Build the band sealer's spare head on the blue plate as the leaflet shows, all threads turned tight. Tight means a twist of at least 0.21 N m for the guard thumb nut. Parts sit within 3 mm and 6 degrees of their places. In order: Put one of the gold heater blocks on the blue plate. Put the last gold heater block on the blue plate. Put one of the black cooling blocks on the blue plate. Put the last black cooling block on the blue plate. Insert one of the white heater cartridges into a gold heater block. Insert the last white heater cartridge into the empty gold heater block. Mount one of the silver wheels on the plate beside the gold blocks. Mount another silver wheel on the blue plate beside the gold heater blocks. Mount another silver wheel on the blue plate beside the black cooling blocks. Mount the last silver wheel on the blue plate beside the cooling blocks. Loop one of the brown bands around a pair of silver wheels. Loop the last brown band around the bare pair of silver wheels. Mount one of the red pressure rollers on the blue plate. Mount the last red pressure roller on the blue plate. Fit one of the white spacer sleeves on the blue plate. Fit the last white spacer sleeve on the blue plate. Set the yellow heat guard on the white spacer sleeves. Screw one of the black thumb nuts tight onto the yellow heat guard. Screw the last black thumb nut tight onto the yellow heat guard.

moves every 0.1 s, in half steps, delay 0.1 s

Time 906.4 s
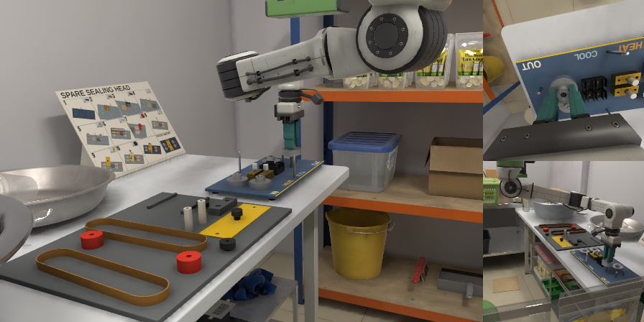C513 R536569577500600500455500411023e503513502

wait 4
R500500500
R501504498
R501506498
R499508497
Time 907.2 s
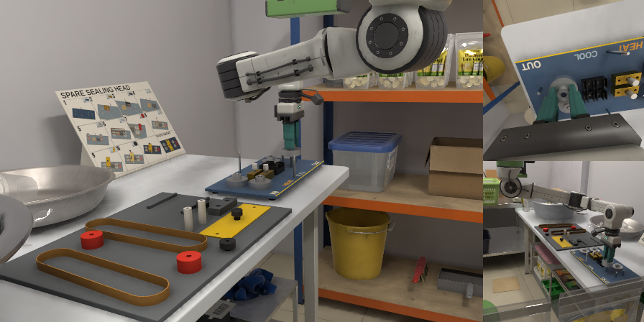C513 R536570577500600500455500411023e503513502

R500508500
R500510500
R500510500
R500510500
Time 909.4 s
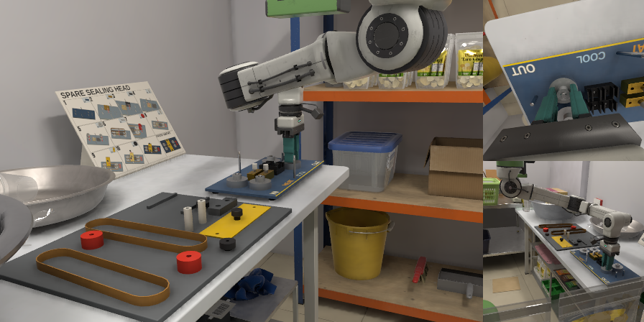C513 R536579577500600500455500411031e504518501

hold
hold
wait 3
R497478492
R486460481e478480484
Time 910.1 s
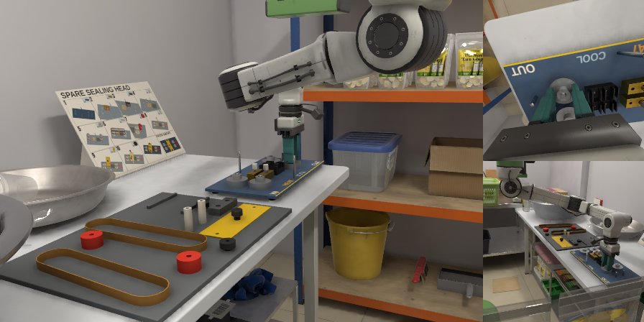C513 R536579577500600500455500411032e504519501

R467458454e456480460
R447468425500500500484e437488432
R435476407500502500500e430498409
R431482401e434500400
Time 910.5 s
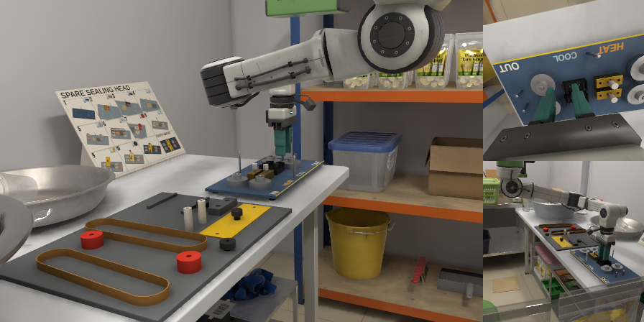C513 R528571565500600500455500411032e495515492

R428486398498502499500e441500397
R428488398498502499500e448500391
R428492398e456500388
R428494398498502499500e464500385
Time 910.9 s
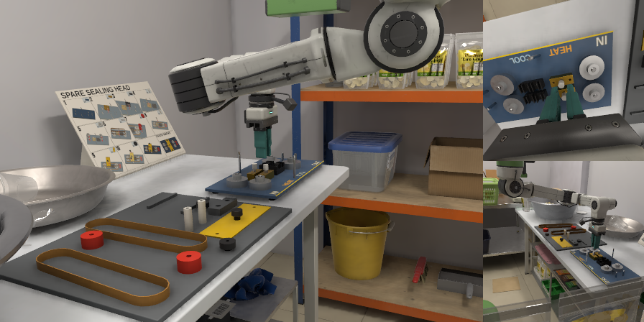C513 R513568543500600501454501411016e482515470

R426492397498504499500e471494384
R428492398e480494383
R428494398499502502500e489496382
R428496398e498496386
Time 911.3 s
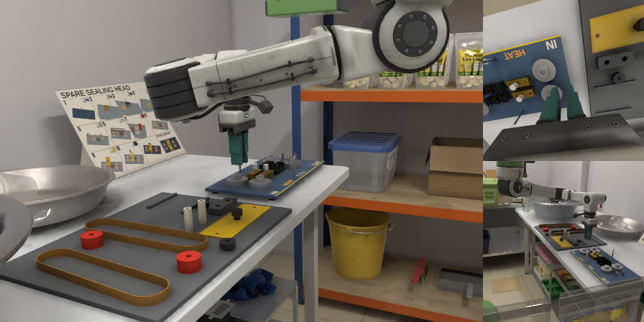C513 R497567520500600500452500412016e476515444

R428496398500502500500e506496383
R430496399e513494386
R430498399498502499500e519492393
R428498398498504499500e525492400
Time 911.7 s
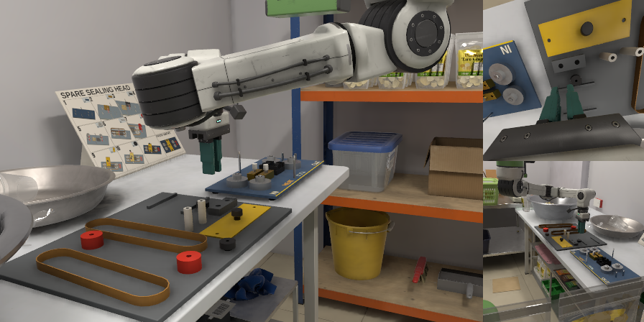C513 R482566498500600501451501413016e477514418

R427498400e530492404
R427498400499502502500e532490414
R428498398e535492423
R428500398500502500500e537494429
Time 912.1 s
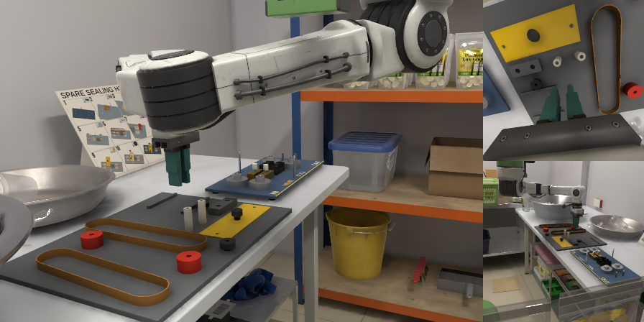C513 R466566475500600500449500414016e484512397

R429500401500502500500e535490437
R430502399e533492447
R428502398499502502500e530492454
R429504401e527494462
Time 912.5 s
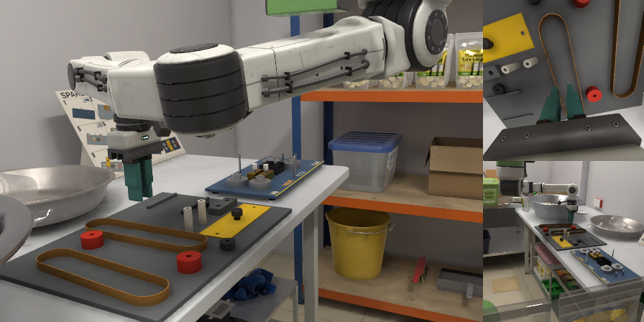C513 R451566453500600501448501415016e492511383

R433504407500502500500e521494472
R440506416e515494480
R456512436497502501500
R472514458
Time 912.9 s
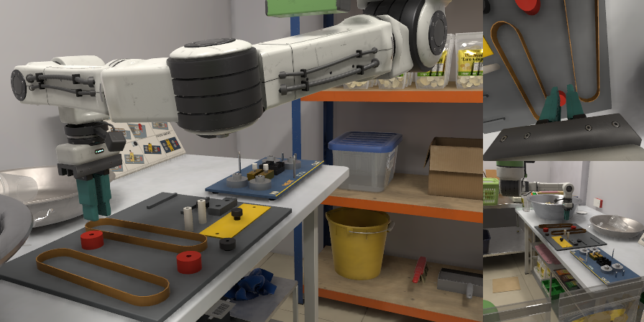C513 R437568433500600501447501415016e497509377

R486510481
hold
hold
hold
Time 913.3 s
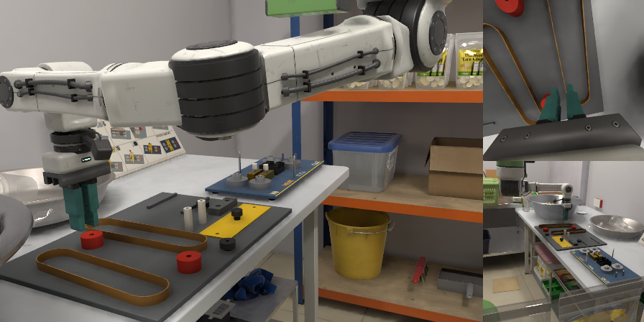C513 R435570430500600500446500416016e497510376

hold
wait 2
R498518499
R498538499
R498548499
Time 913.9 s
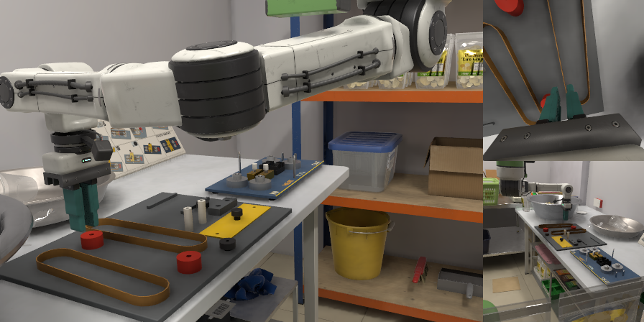C513 R434571430500600499446499416016e497511376

R500546500
R500542500
R500536500
R501520498
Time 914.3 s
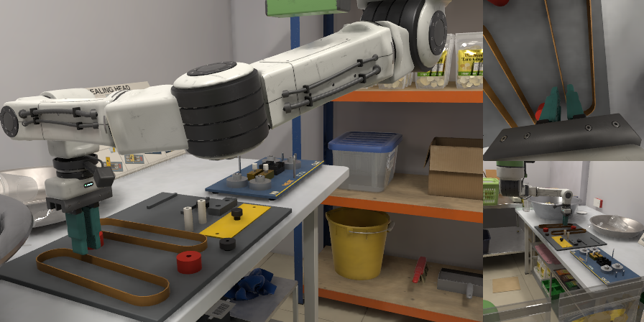C513 R434581430500600500446500416016e498517377

hold
R500500500
R500500500500498500484
hold
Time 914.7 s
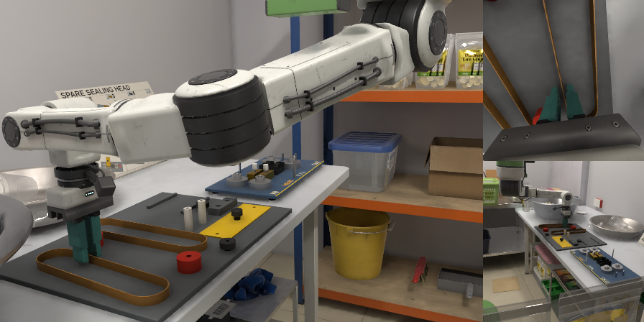C513 R434584429500600500446500416016e498518378

hold
hold
hold
hold
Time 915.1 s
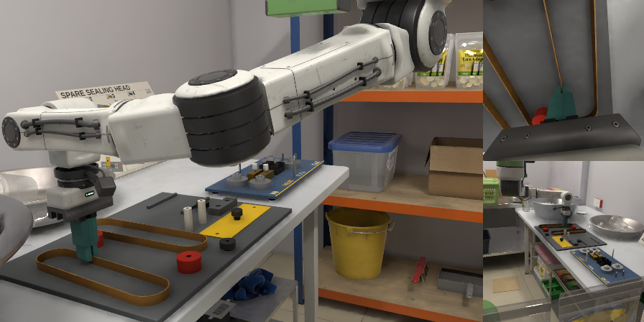C513 R434584429500600500447500415001e498518378

hold
hold
R505478504e497482497
R512458514500502500500
R529450538500510500500
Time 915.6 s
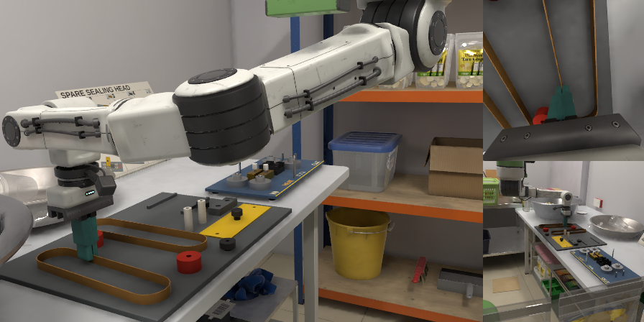C513 R435582430500600500447500415000e498517377

R551456565500520500500
R564464584500526500500e486486513
R570472591501530498500e481486520
R575478595501532498500e478494527
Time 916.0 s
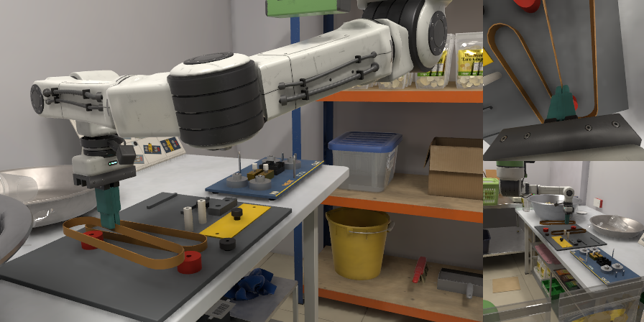C513 R444573442499600500437499423000e496513378

R576482593500532500500e474498535
R575486595500530500500e468494545
R575488595501530498500
R575490595501532498500
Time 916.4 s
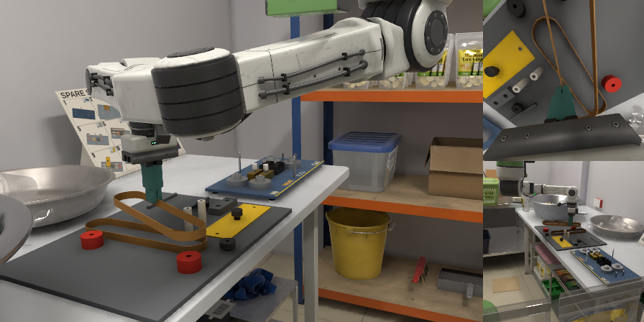C513 R460569463499600500420499440000e490511386

R575492595500532500500
R575492595500532500500e463498582
R575494595501530498500e465492587
R575494595501530498500
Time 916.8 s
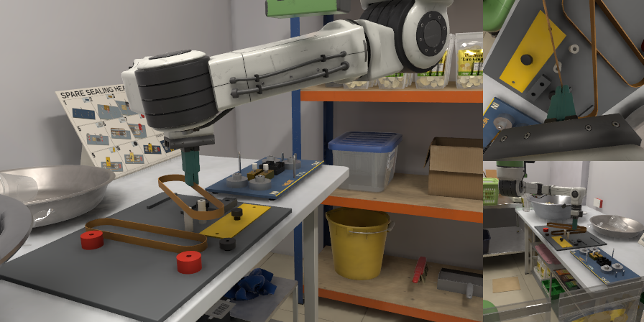C513 R476567484500600500408499461000e482512402

R577496595500532500500
R577496595500532500500
R574498597500530500500e487498614
R573498594503530499500e496496613
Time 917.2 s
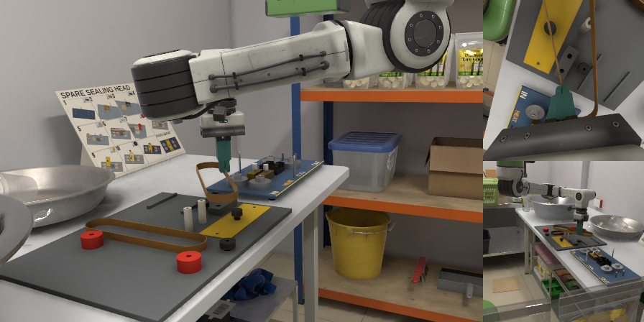C513 R493566505500600499401500483000e476511424

R575498595503532499500e504498614
R575500595500532500500e511500618
R575502595500532500500e521502620
R575502595500530500500e529500616
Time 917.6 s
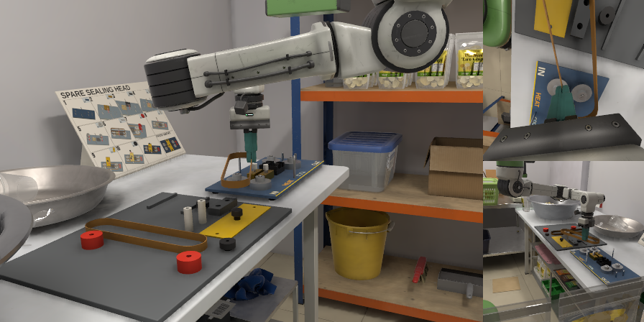C513 R508566526500600500400500507000e476511450

R575504595502530501500e537496613
R575506595502532501500e545496610
R574510592500530500500e551502604
R569514588501526498500e552500592
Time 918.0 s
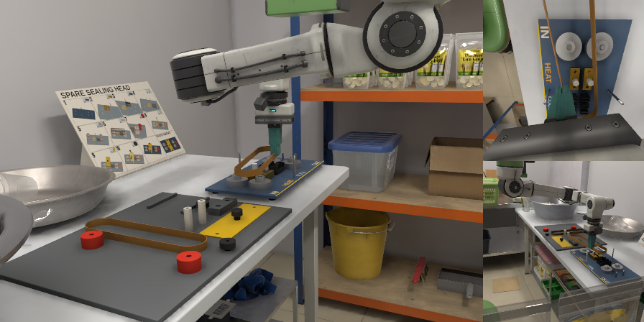C513 R525567547500600500405500530000e484510475

R561518576503522499500
R539526551502512501500
R518532525
R503522508
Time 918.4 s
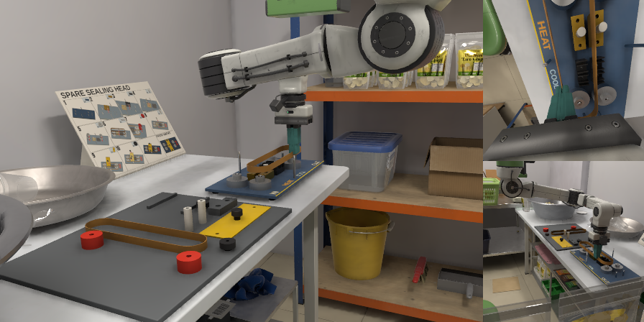C513 R537571563500600499411500545000e494511492

hold
hold
hold
hold
hold
